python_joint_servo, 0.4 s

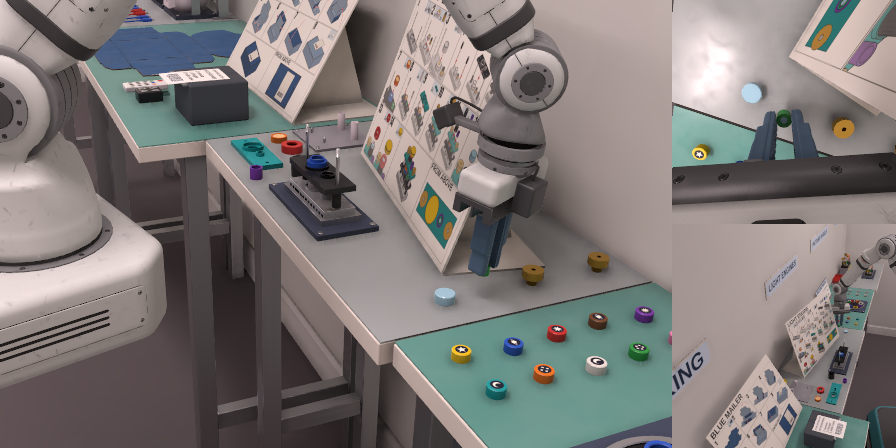R joints 37 35 108 7 41 37, 467 -285 50, -1 11 -99, 98 19 1, 15. Torso joints 471. Base. Camera -191 -827 481, 57 70 -42, 78 -62 2
arm.servo_j([0.648, 0.615, 1.885, 0.120, 0.724, 0.643])
arm.gripper.move(0.015)
torso.move(0.471)
base.move(0.000, 0.000, 0.000)

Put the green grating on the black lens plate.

arm.servo_j([0.611, 0.456, 2.064, 0.192, 0.724, 0.789])
arm.gripper.move(0.012)
